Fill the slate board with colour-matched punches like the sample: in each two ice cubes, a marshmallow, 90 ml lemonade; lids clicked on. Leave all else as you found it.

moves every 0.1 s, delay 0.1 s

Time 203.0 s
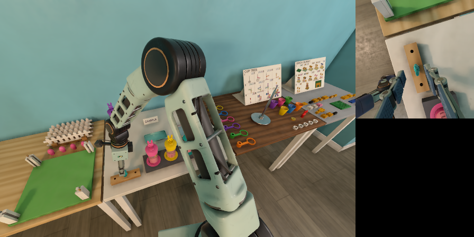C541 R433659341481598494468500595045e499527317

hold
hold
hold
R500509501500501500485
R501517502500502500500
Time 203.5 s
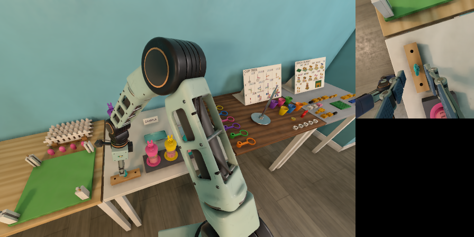C541 R433659341481598494468500595045e499527317

R501522502
R501522500
R500520500
R500517500
R500510500
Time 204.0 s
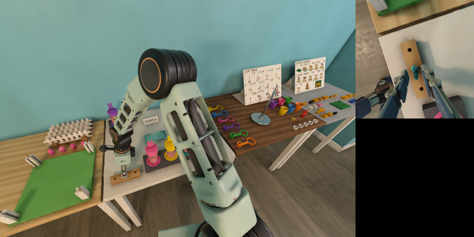C541 R433670341481598494469500595030e495533321

R500503500
hold
hold
hold
R500500500500500500470
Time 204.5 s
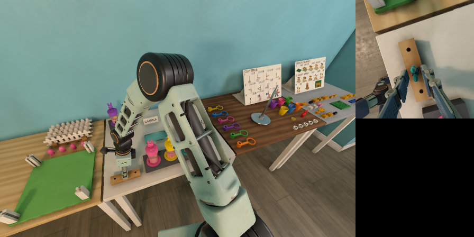C541 R433672341481598494469500595030e494534322

hold
hold
hold
hold
hold
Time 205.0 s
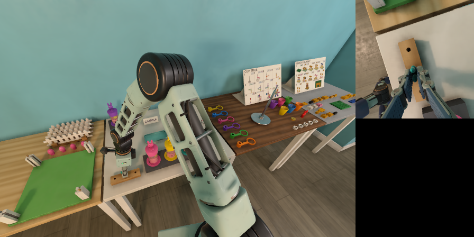C541 R433672341481598494469500595012e494534322

hold
hold
hold
hold
hold
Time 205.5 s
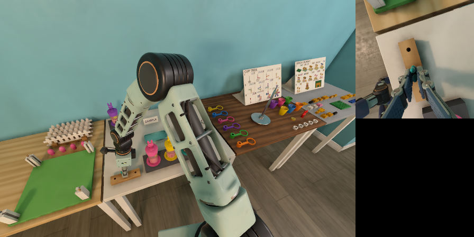C541 R433672341481598494469500595012e494534322

hold
hold
hold
hold
hold
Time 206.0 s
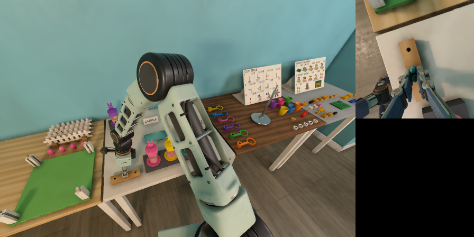C541 R433672341481598494469500595012e494534322

hold
hold
hold
hold
hold
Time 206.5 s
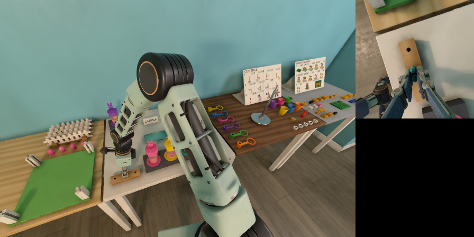C541 R433672341481598494469500595012e494534322

hold
hold
hold
hold
hold
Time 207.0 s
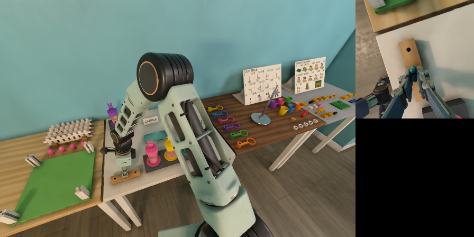C541 R433672341481598494469500595012e494534322

hold
hold
R500488500
R500474500
R500463500
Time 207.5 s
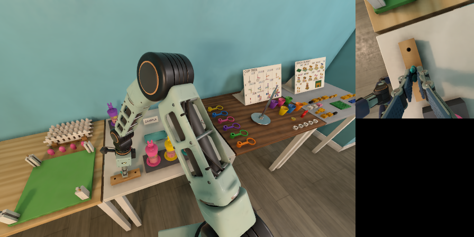C542 R433671341481598494469500595012e495533321

R501458500
R505455501
R512455503e521477479
R522458505e525478479
R532464508e528481480
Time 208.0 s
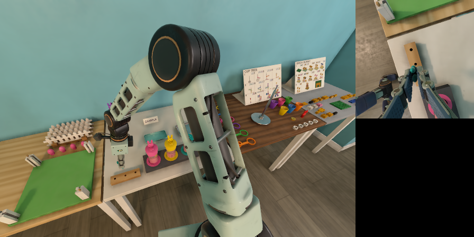C541 R436648342481598495469499595012e504521312

R541471510e529483481
R547476511e528485481
R549480513e525487482
R550483513
R551485516
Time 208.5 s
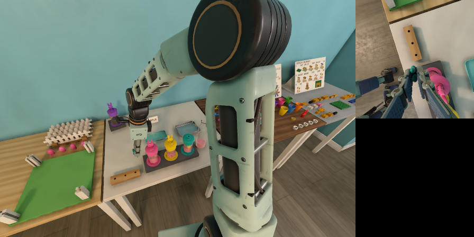C541 R457632347480598494469499595012e520512301

R550486519
R549489523
R549492526
R546496529
R545498531
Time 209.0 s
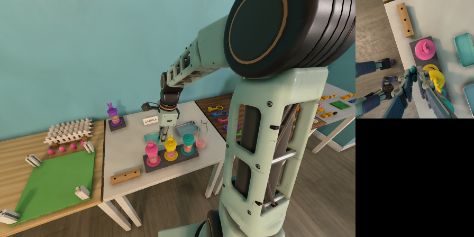C541 R484626358481598494469500595012e529509296

R545499533
R544501534
R541508532
R536516527
R528519519
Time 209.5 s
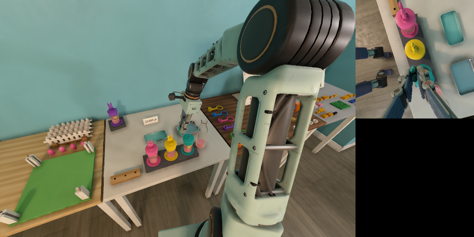C541 R508626375480598493469500595012e536514306

R516518510
R507511504
hold
hold
hold
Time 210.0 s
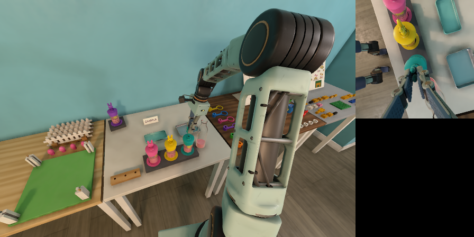C542 R516633381481598494469500595012e540518312

hold
hold
hold
hold
hold
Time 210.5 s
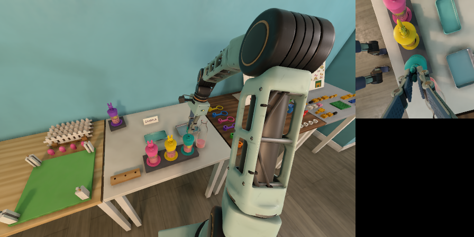C541 R516633381481598494469500595012e540518312

R500501500
R500505500
R500509501
R500510501
R500509500
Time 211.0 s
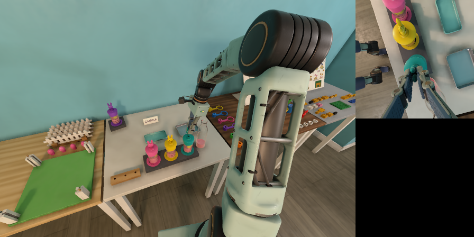C541 R516635381481598494469500595012e540519313

R500509499
R500510500
R500508500
R500505500
R500503500
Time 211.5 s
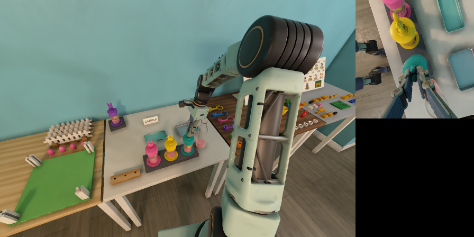C542 R516640381481598494469500595012e541520316

hold
hold
R500502500500500500517
hold
hold
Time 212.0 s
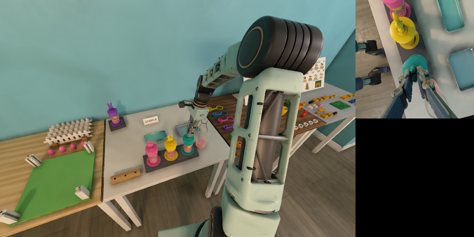C541 R516640382481598494469500595012e541521316

hold
hold
hold
hold
R500489500
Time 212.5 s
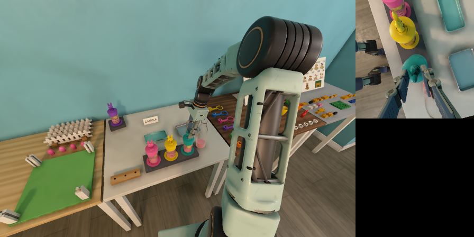C541 R516641381481598494469500595029e541521316

R500478500
R500469500
R501465500
R502461501
R504460501
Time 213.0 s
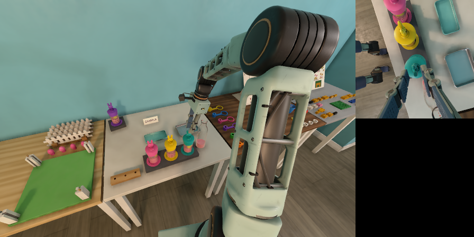C542 R516629381481598494469500595029e540517310

R505462502
R506463502
R505471502
R504479501
R502489501
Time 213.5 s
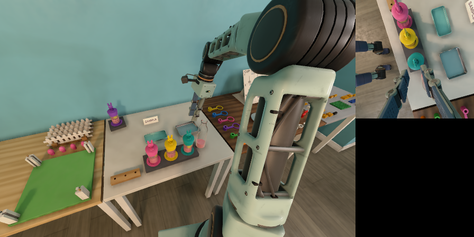C541 R519608382481598494469500595029e539513303

hold
hold
hold
hold
hold
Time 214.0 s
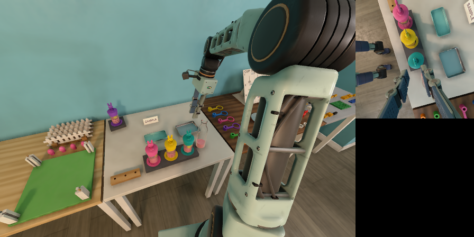C541 R519606382481598494469500595029e539513303

hold
hold
hold
hold
hold
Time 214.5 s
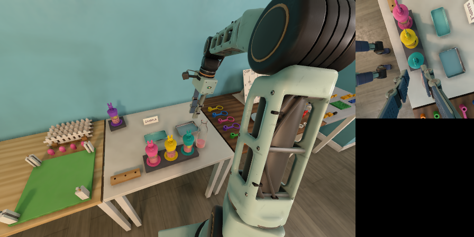C541 R519606382481598494469500595029e539513303

hold
hold
hold
hold
hold
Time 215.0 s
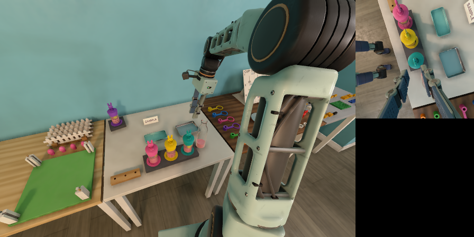C541 R519606382481598494469500595029e539513303

hold
hold
hold
hold
hold
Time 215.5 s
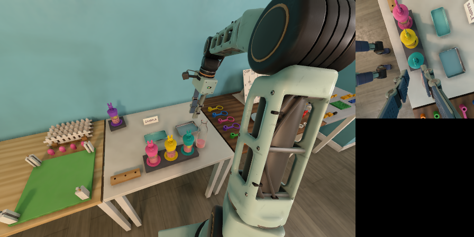C541 R519606382481598494469500595029e539513303

hold
hold
hold
hold
hold
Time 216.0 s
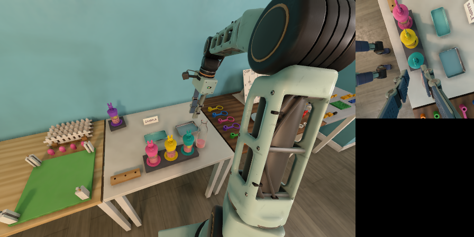C541 R519606382481598494469500595029e539513303

hold
hold
hold
hold
hold
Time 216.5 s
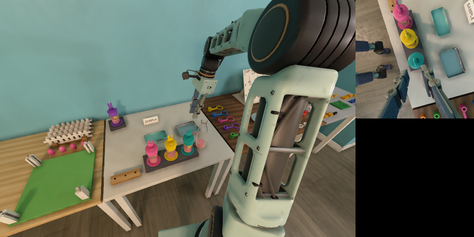C541 R519606382481598494469500595029e539513303

hold
hold
hold
hold
hold
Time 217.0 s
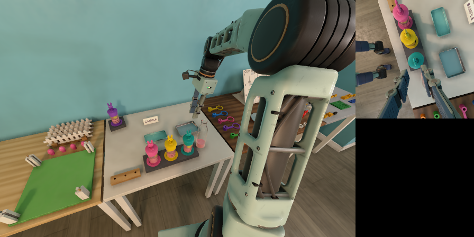C541 R519606382481598494469500595029e539513303

hold
hold
hold
hold
hold
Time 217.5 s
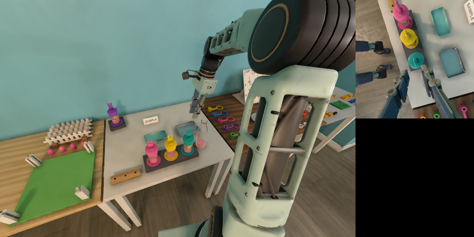C541 R519606382481598494469500595029e539513303

hold
hold
hold
hold
hold
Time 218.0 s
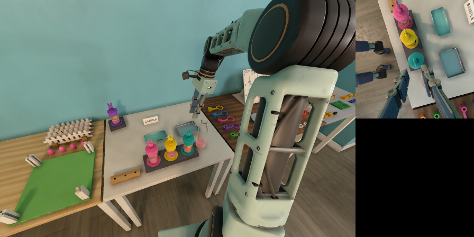C541 R519606382481598494469500595029e539513303

hold
hold
hold
hold
hold
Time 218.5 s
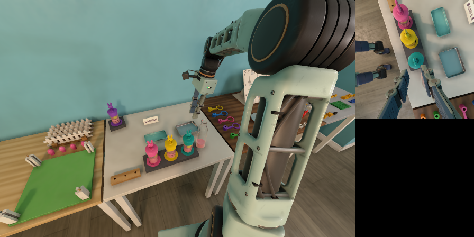C541 R519606382481598494469500595029e539513303

hold
hold
hold
hold
hold
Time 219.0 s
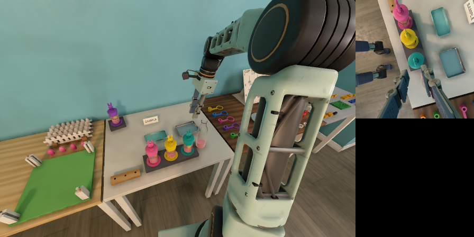C541 R519606382481598494469500595029e539513303

hold
hold
hold
hold
hold
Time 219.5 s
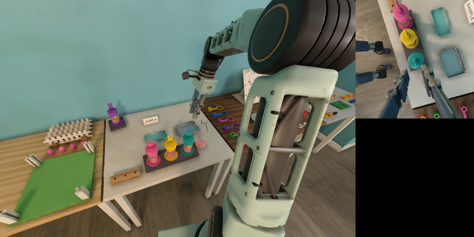C541 R519606382481598494469500595029e539513303

hold
hold
hold
hold
hold
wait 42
done
